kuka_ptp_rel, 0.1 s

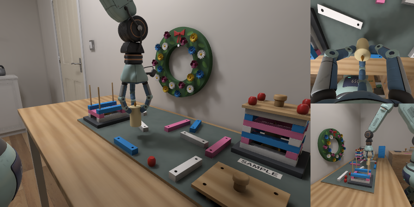R joints 9 18 120 3 34 108, 396 -62 116, 1 0 -100, -48 -88 -1, 34, tips 0 -25 146, 23 13 146, -21 12 146. Torso joints 268. Base. Camera 53 -525 283, 67 70 -25, 73 -69 1

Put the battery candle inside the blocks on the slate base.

PTP_REL {A1 -2.21, A2 -1.80, A3 -0.40, A4 -0.61, A5 2.15, A6 2.71}
GRIP(19.0)
SET_thumb({thumb_x 0.0, thumb_y 2.0, thumb_z -1.0})
SET_index({index_x -2.0, index_y -1.0, index_z -1.0})
SET_middle({middle_x 2.8, middle_y -1.8, middle_z -2.8})
